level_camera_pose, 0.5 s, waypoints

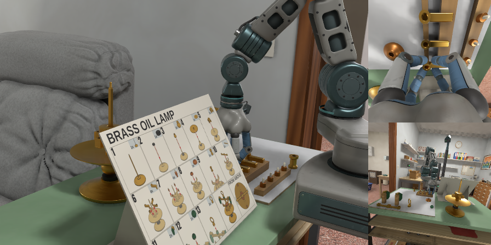R 134 435 1192, 0 100 1, 21 1 -98, 21, tips 0 -20 157, 18 0 157, 0 21 157, -22 0 158. Base. Camera 498, 1 26 96, 100 -4 0
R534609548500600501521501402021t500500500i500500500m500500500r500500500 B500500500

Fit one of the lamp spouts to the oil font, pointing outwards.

R526593559500600500501500400006t500510496i486500493m500484492r517500492
